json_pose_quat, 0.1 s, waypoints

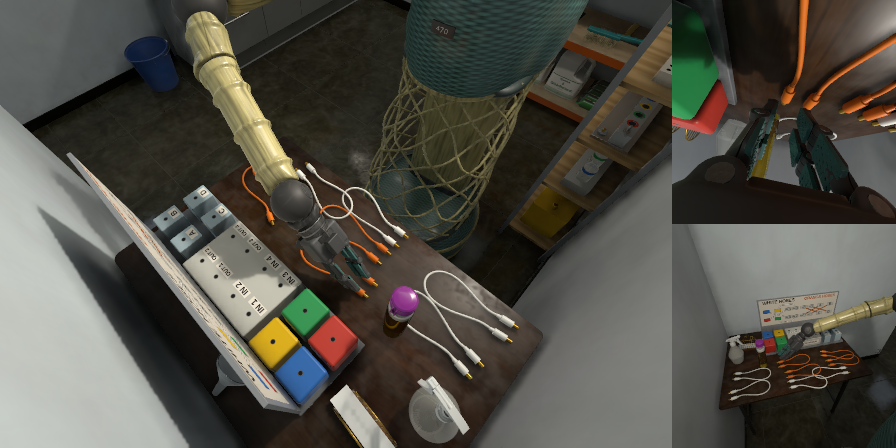R 722 157 65, -2 71 -71, -100 -2 0, 27. Base. Camera 952 336 801, -36 -35 -86, -65 76 -4
{"arm": {"position": [0.722, 0.157, 0.065], "rotation": [0.267, -0.661, 0.646, 0.273], "gripper": 0.027}, "base": [0.000, 0.000, 0.000]}

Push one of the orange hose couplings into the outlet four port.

{"arm": {"position": [0.726, 0.168, 0.045], "rotation": [0.266, -0.662, 0.645, 0.274]}}
